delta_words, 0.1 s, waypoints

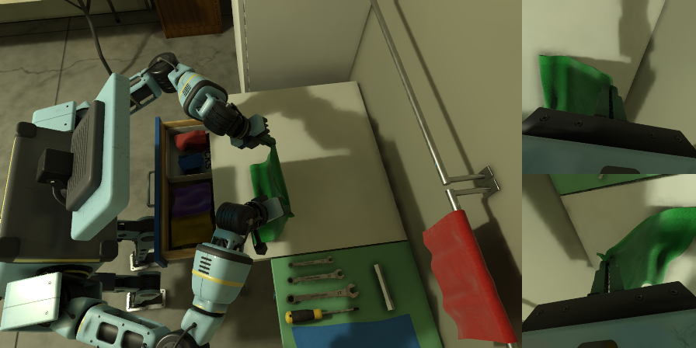R 56 921 345, 59 72 36, -74 66 -12, 4. L 20 917 565, 65 75 11, 74 -66 12, 3. Base. Camera 1212, -1 90 45, 100 1 0

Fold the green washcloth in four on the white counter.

R left 18 up 19 near 3 tipleft 2 open 1 L left 19 up 20 near 3 tipleft 1 close 2 B500500500
